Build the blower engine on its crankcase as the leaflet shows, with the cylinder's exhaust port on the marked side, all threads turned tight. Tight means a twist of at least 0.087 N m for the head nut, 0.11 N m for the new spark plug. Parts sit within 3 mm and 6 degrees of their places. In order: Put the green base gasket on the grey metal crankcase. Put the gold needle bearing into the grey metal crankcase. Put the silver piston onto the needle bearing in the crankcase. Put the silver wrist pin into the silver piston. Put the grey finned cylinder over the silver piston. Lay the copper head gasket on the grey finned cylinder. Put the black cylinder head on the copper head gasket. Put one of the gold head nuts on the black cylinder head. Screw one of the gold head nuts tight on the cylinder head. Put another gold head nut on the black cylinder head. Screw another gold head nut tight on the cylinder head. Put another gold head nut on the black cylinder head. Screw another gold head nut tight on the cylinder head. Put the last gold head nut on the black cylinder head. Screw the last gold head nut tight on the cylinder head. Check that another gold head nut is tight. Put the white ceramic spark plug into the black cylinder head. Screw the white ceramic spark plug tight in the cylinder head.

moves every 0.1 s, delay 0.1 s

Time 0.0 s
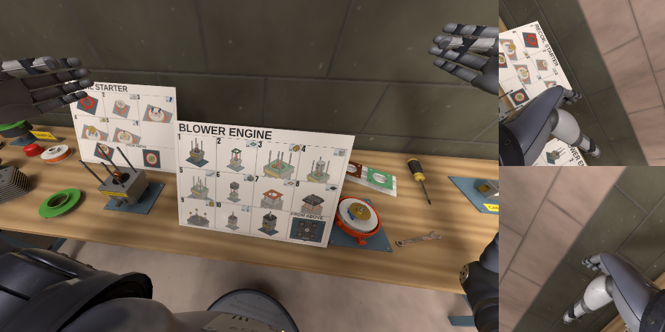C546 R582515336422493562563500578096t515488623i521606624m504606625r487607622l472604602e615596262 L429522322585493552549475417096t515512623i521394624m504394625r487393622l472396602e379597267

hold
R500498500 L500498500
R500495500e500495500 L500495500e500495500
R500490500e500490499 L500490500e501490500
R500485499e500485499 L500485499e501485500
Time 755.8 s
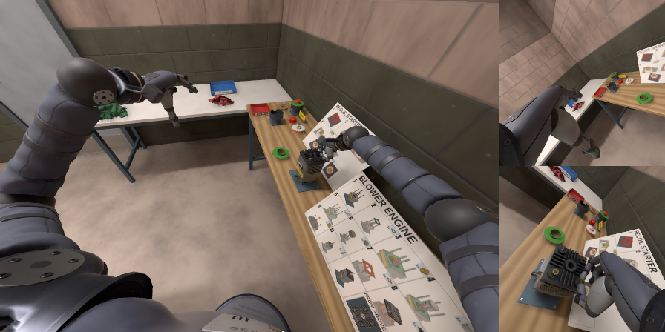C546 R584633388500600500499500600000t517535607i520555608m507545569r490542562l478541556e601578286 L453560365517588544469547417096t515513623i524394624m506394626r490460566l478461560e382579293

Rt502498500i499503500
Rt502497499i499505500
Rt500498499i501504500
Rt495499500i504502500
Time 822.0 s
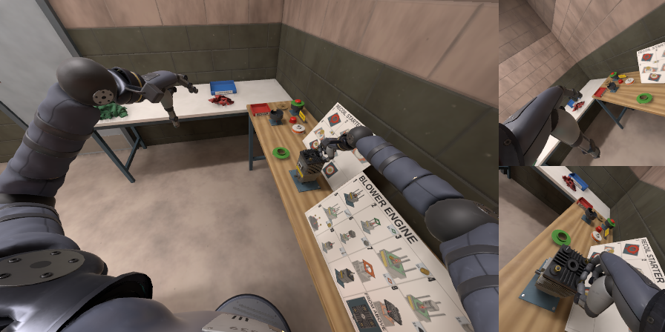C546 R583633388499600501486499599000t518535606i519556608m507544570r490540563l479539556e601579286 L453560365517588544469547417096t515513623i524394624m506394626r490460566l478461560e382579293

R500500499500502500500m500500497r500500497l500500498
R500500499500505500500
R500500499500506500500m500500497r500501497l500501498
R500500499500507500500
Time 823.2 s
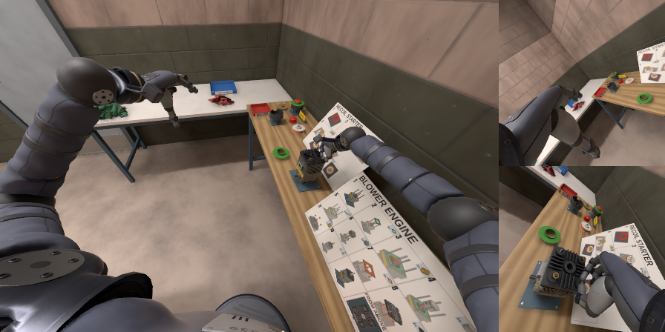C546 R583633388500600501510499599000t516536606i519556608m507545563r490542556l478541551e602577286 L453560365517588544469547417096t515513623i524394624m506394626r490460566l478461560e382579293

R501500498500507500500
R501500498499508500500
R501500498499508500500
R501500498500507500500
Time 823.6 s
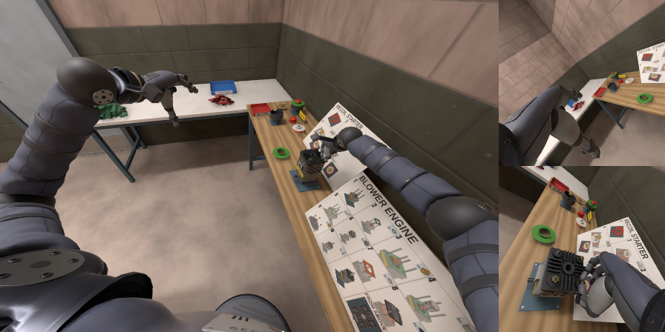C546 R583633387500600501521499598000t515536606i519556609m507545563r490542556l478541551e601577286 L453560365517588544469547417096t515513623i524394624m506394626r490460566l478461560e382579293

R502500498500507500500
R502500498500507500500
R502500498500507500500
R502500498499507500500
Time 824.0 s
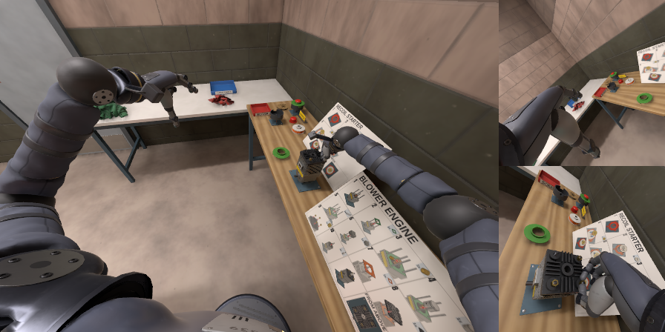C546 R583633387500600501530499595000t514536606i519557609m507545563r490542556l478541551e600577286 L453560365517588544469547417096t515513623i524394624m506394626r490460566l478461560e382579293

R502500498499506500500
hold
Rt507517489r500501500
hold
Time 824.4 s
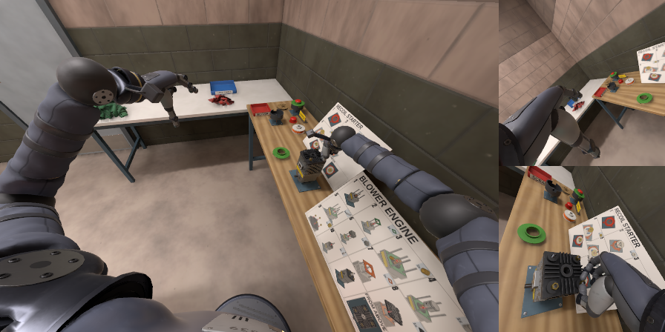C546 R583633387500600501537500593000t514536606i519557609m507545563r490542556l478541551e599577287 L453560365517588544469547417096t515513623i524394624m506394626r490460566l478461560e382579293

R501499499500500500500
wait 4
R500499499
Rt508518489
hold
hold
Rt504512493i502488492
Rt500503498i500497498
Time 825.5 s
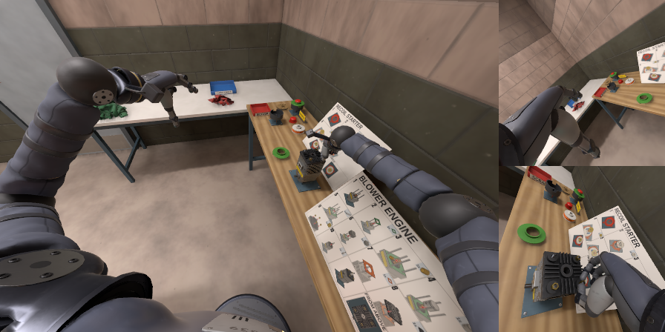C546 R583633388500600501537500593000t517535606i519557609m507545563r490543556l478541551e599577287 L453560365517588544469547417096t515513623i524394624m506394626r490460566l478461560e382579293

Rt499499500i500501500
Rt499497500i500503500
Rt499496501i500504500
R501500500t500495500i500504500
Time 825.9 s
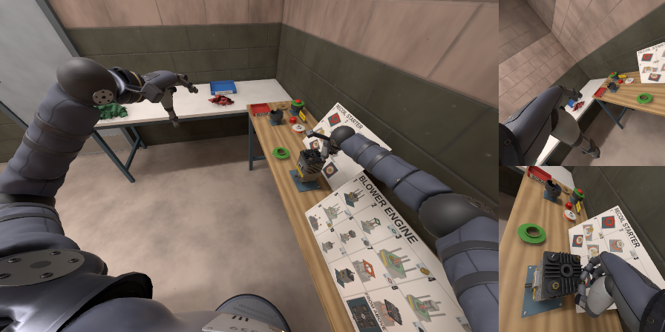C546 R583633388500600500537500593003t516534606i519559609m507545563r490543556l478541551e599577288 L453559365517588544469547417096t515513623i524394624m506394626r490460566l478461560e382579294

Rt500499500i499504499m500499503r500499502l500499501
Rt501500500i499502499m500499507r500497503l500499503
Rm500498507r500498506l501497504
Rt502500500m500500506r500499504l501499506
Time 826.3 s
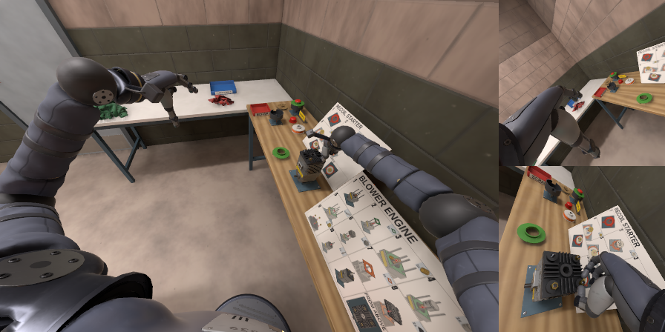C546 R583633388500600500537500593007t516532607i518563608m507544567r490541558l478540553e599577288 L453559365517588544469547417096t515513623i524394624m506394626r490460566l478461560e382579293

Rt501500500m499500505r500500503l500500504
Rr500500502l500500503
Rr500500502
R500497500t500497500i500502500r500500502l501500502
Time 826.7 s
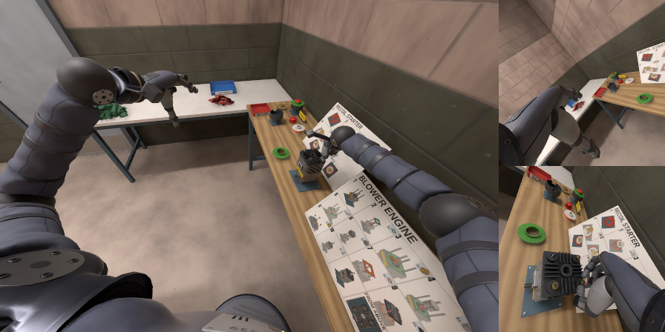C546 R583633388500600500537500593007t517532607i518563608m506543573r490540563l478539558e599577288 L453559365517588544469547417096t515513623i524394624m506394626r490460566l478461560e382579294

R501488499r500500502
R504479495m500500501r500500502
R508474488501498499500
R513471481502494499500r500500501
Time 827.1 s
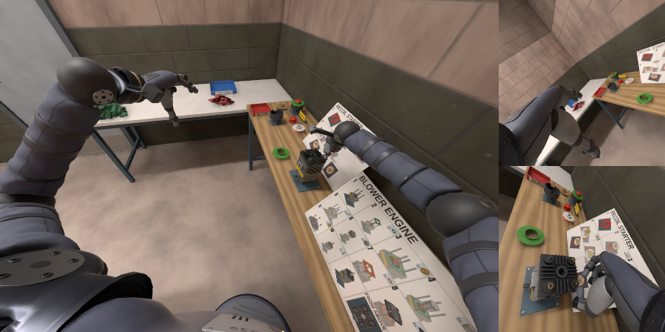C546 R584626386500600501537499593010t517529607i518565608m506543574r490540565l479539559e601575287 L453560365517588544469547417096t515513623i524394624m506394626r490460566l478461560e382579293

R519466472503491500500
R523463466504490500500
R525463463504489499500e540484460
R525464462503489499500
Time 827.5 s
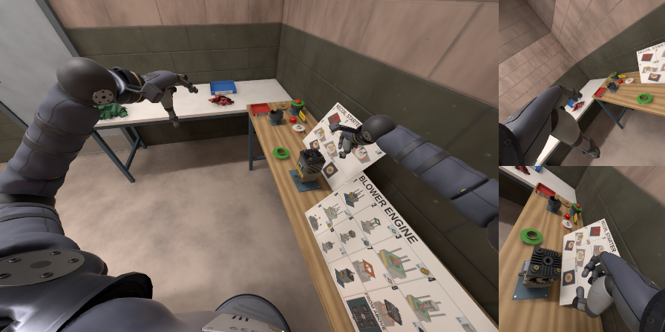C546 R592611374501600507524493597010t517529607i518565608m506543574r490540566l479539559e616571275 L453559365517588544469547417096t515513623i524394624m506394626r490460566l478461560e382579293

R524467462503489500500
R524472462503488500500
R525481460501488500500
R525491458500488500500
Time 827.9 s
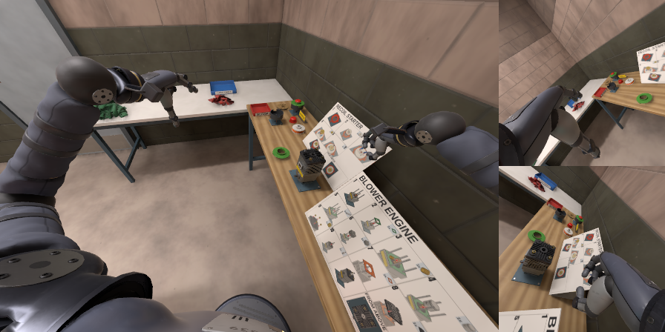C546 R603598357501599512507488599010t517529607i518565608m506543574r490540566l479539559e630565256 L453559365517588544469547417096t515513623i524394624m506394626r490460566l478461560e382579294

R525500456500489500500
R526508455499489500500
R526515455497488500500
R525519454497488500500
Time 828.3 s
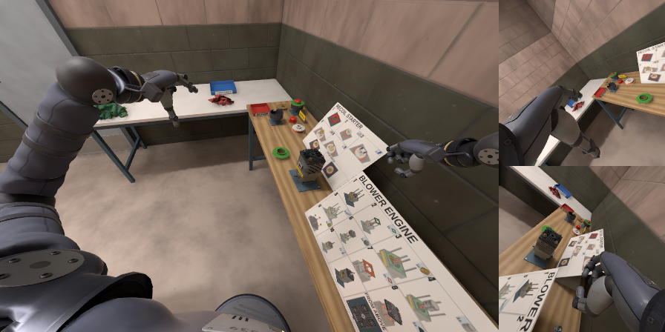C546 R615599338500599512490488599010t517529607i518565608m506543574r490540566l479539559e637563235 L453559365517588544469547417096t515513623i524394624m506394626r490460566l478461560e382579294

R525521453497488499500
R525521453497488499500
R525521453497488500500
R526521453497488500500
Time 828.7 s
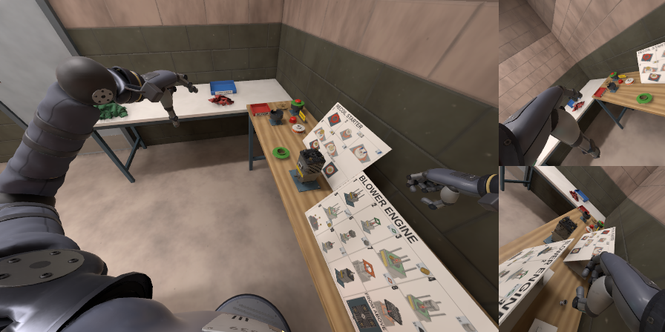C546 R626608317499600507472493596010t517529607i518565608m506543574r490540566l479539559e639560214 L453559365517588544469547417096t515513623i524394624m506394626r490460566l478461560e382579294

R526520454497488499500
R524521454497488499500
R523524455497488500500
R522526458498488500500
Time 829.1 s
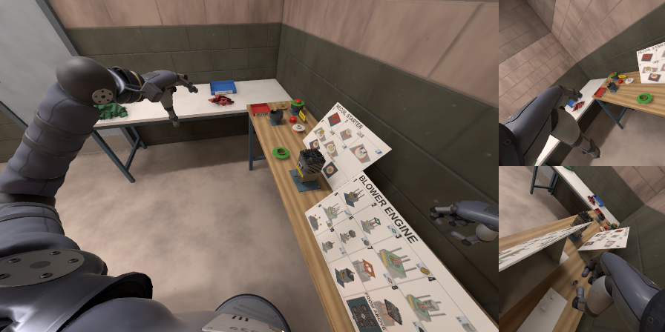C546 R637617296499600503455497589010t517529607i518565608m506543574r490540566l479539559e637554200 L453559365517588544469547417096t515513623i524394624m506394626r490460566l478461560e382579294

R519531462498488499500
R515536466498487499500
R512542470499487500500
R509546474500487500500
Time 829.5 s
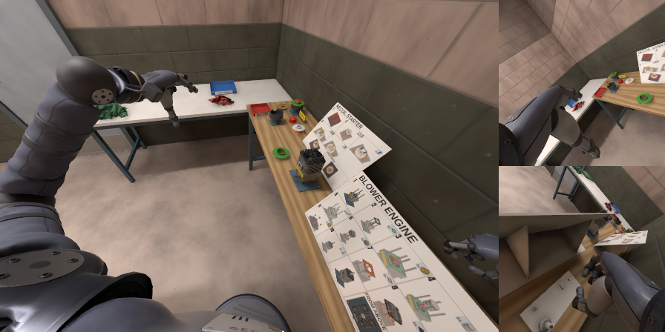C546 R645632280500600501440499580010t517529607i518565608m506543574r490540566l479539559e636552196 L453559365517588544469547417096t515513623i524394624m506394626r490460566l478461560e382579294

R506550478500487500500
R504551480499488500500
R503548482500489499500
R503541485500490499500
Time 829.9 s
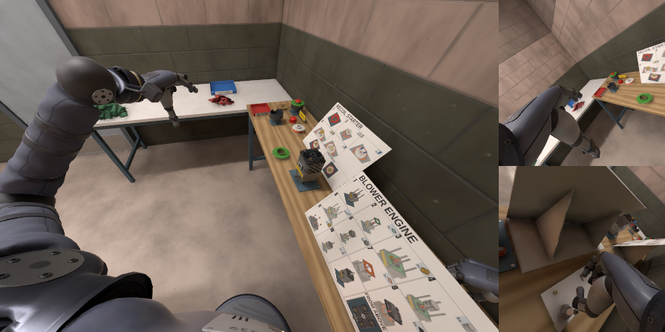C546 R648654270499600500426499567010t517529607i518565608m506543574r490540566l479539559e637558202 L453559365517588544469547417096t515513623i524394624m506394626r490460566l478461560e382579294

R502530489500493500500
R501519493500495500500
R501509496
hold
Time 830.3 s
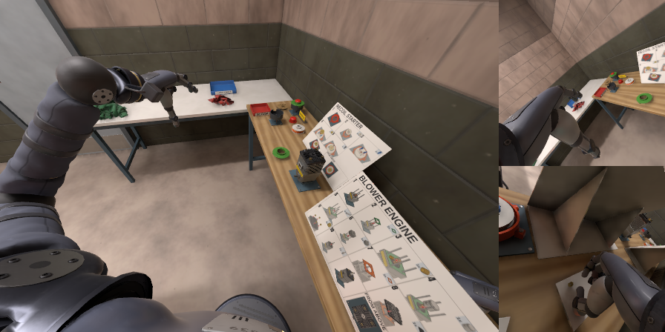C546 R649666266499600500420499560010t517529607i518565608m506543574r490540566l479539559e638565207 L453559365517588544469547417096t515513623i524394624m506394626r490460566l478461560e382579294

hold
hold
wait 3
R499508501500501500500e501501507
R497517501e500507509
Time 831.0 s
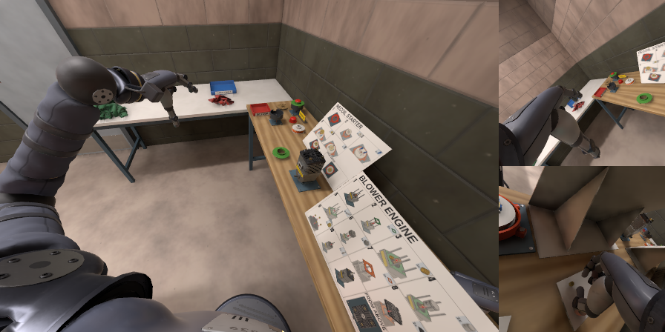C546 R649666266499600500420500560010t517529607i518565608m506543574r490540566l479539559e638565207 L453559365517588544469547417096t515513623i524394624m506394626r490460566l478461560e382579294

R498519502500501499500e499509507
R498519500500501499500e499508507
R499515500
R499512500
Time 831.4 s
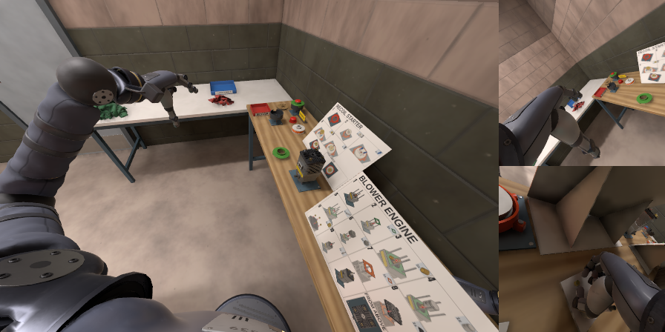C546 R648674266500600500421500561010t517529607i518565608m506543574r490540566l479539559e638569211 L453559365517588544469547417096t515513623i524394624m506394626r490460566l478461560e382579293

R500507500
hold
hold
Rt500504500i500495500
Rt500505500
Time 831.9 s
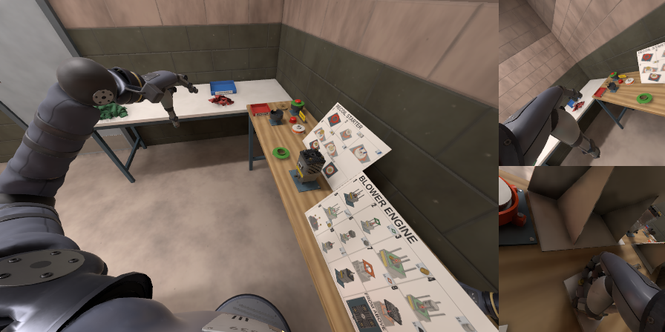C546 R648677266500600500421500561010t517529607i518565608m506543574r490540566l479539559e637571213 L453560365517588544469547417096t515513623i524394624m506394626r490460566l478461560e382579293

Ri500494500
Rt500503500i501494500
Ri501494500
Rt500502500i501494500
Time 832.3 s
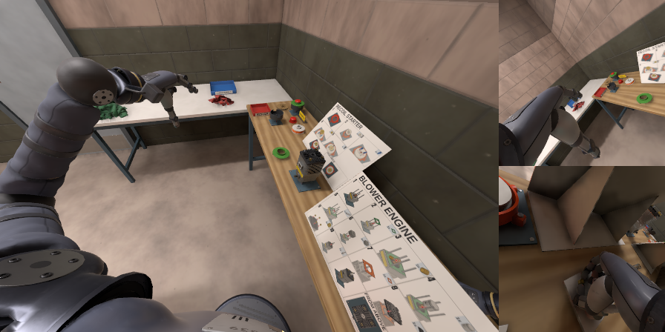C546 R648677266500600500421500561002t517534607i518559608m506543574r490540566l479539559e637571213 L453560365517588544469547417096t515513623i524394624m506394626r490460566l478461560e382579294

Rt500498499i500499499
Rt500501498i500498498m500501499r500500499l500500499
Rt501503497i501497497m500500497r500500497l500500497
hold
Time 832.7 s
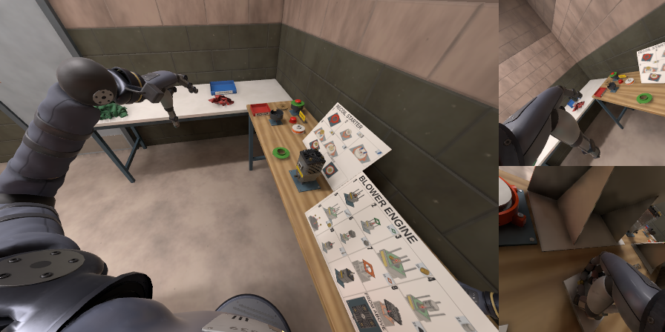C546 R648677266500600500421500561002t517533606i519556608m506543574r490540566l479539559e637571213 L453560365517588544469547417096t515513623i524394624m506394626r490460566l478461560e382579294

Rt501504499i501496498m500500497r500500497
R499500500i500495498m500500497r500500497l501501498
Rm500500497l501501498
Rt500504499m500500497r500500497l501501498
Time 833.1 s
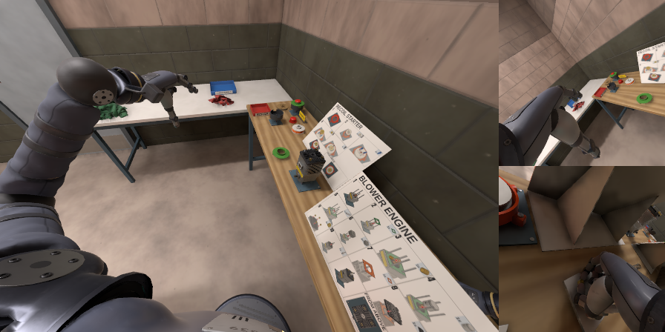C546 R648677266500600500421500561000t518535606i519555608m506543570r490540562l479540556e637571213 L453560365517588544469547417096t515513623i524394624m506394626r490460566l478461560e382579294

Rm500500497r500501497l500500498
hold
Rm500500497r500501497l500500498
R500498500
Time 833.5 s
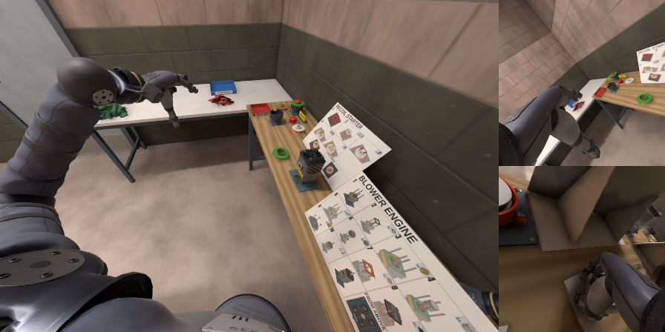C546 R647677266500600500421500561000t518535606i519555608m506543566r490541559l479540554e637571213 L453559365517588544469547417096t515513623i524394624m506394626r490460566l478461560e382579294

R500490500
R500479501500501500500m500501498r500501499l500501499
R500471503500502500500
R500465505500503500500
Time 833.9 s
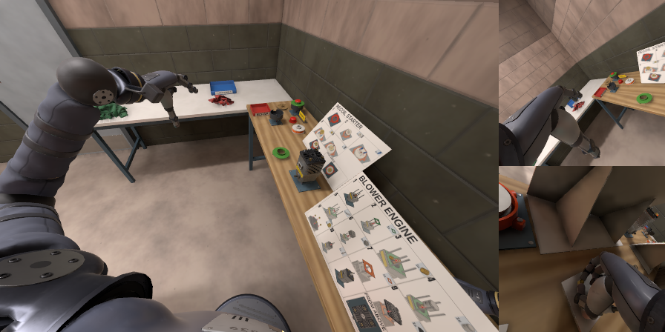C546 R647673266500600500421500562000t517535606i519555608m506544564r490541557l479541552e638568210 L453560365517588544469547417096t515513623i524394624m506394626r490460566l478461560e382579293

R499457510500506500500m500501499r499502499l500501499
R498450515500509501500
R498446518500510501500
R497446518500510500500
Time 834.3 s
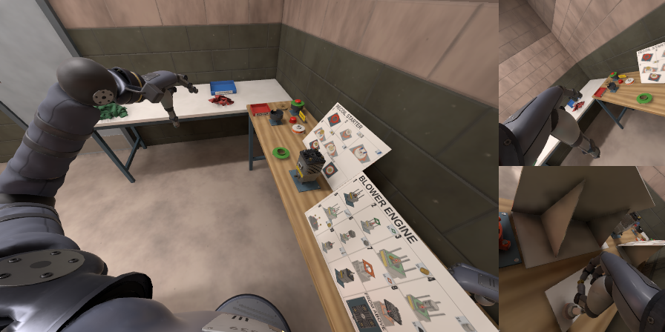C546 R647654271500600500427500568001t517535606i519555608m506545562r490543556l478542551e637559202 L453560365517588544469547417096t515513623i524394624m506394626r490460566l478461560e382579294

R495449521500511500500
R493452524500511501500
R490458529500511501500
R486463534501512501500
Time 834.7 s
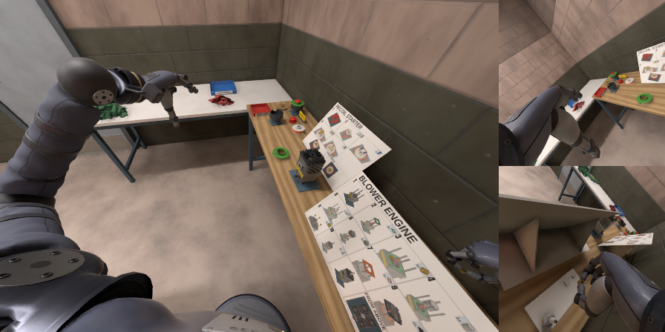C546 R645631280500600500439500579001t517535606i519555608m506545562r490543556l478542551e636553196 L453559365517588544469547417096t515513623i524394624m506394626r490460566l478461560e382579294

R482469539501513501500
R478473543502512501500
R476476546502512501500
R475478547502513500500
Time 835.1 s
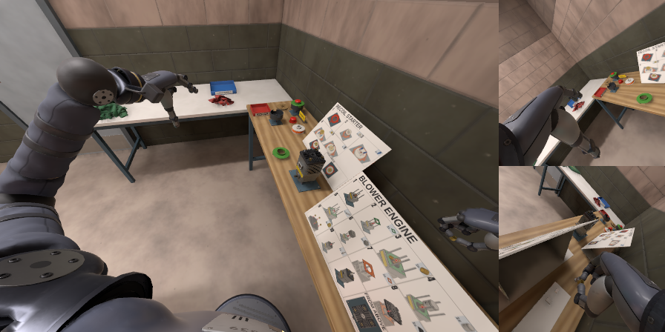C546 R637617297499600502454498589001t517535606i519555608m506545562r490543556l478542551e637554200 L453559365517588544469547417096t515513623i524394624m506394626r490460566l478461560e382579294

R475479548502513500500
R475479548502513501500e505510536
R475479548502513501500
R474478548503513500500
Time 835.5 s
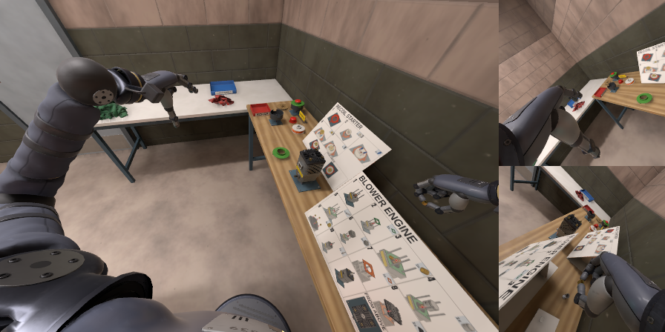C546 R626607318499600505472495596001t517535606i519555608m506545562r490543556l478542551e639560214 L453559365517588544469547417096t515513623i524394624m506394626r490460566l478461560e382579294

R474479547502513501500
R475479546502513501500
R478480543502512500500
R480483538502511500500
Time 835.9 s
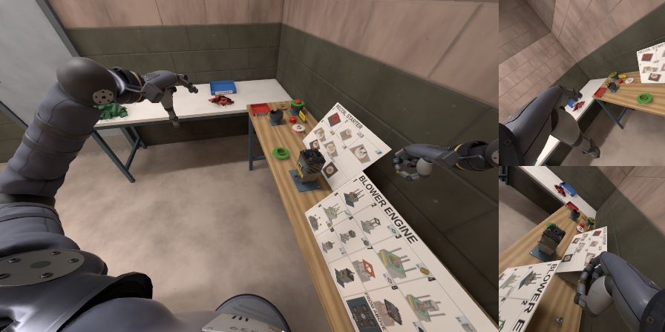C546 R615598339499600508491492599001t517535606i519555608m506545562r490543556l478542551e638562234 L453559365517588544469547417096t515513623i524394624m506394626r490460566l478461560e382579294

R484487528502508500500
R490491519502505500500
R496495509501503500500
hold
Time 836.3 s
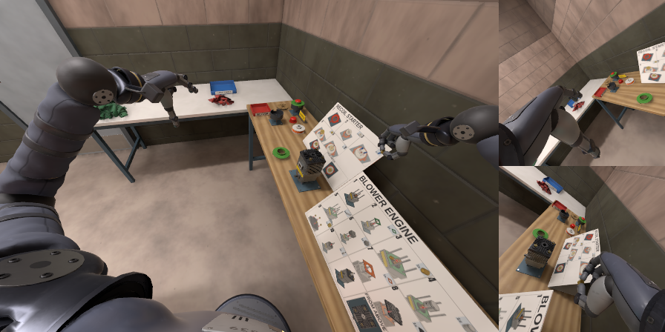C546 R608592352500599510503490599001t517535606i519555608m506545562r490543556l478542551e634562248 L453560365517588544469547417096t515513623i524394624m506394626r490460566l478461560e382579293

hold
hold
B500500501
R499500500 B500500511
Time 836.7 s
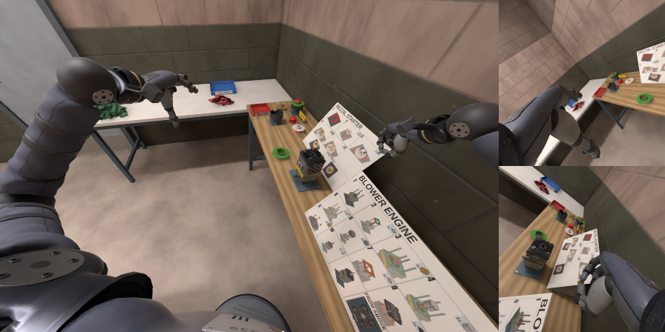C546 R607591353500599510504490599001t517535606i519555608m506545562r490543556l478542551e633562250 L453559365517588544469547417096t515513623i524394624m506394626r490460566l478461560e382579294

B500500529
R498500501 L498500500 B500500546
L496500500 B500500553
R496499501 B500500549
